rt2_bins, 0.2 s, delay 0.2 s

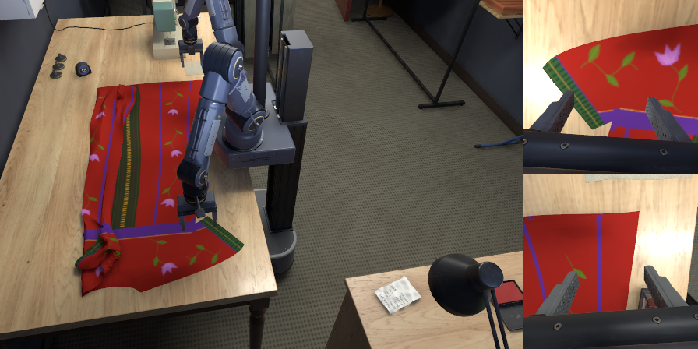R 206 -483 945, 0 -5 -100, -100 0 0, 80. L 260 512 946, 0 5 -100, 100 0 0, 88. Base. Camera 258 1322 1980, -16 -69 -71, -98 19 4

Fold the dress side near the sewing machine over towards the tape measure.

0 128 128 128 128 128 128 69 128 128 128 128 128 128 50 122 128 128
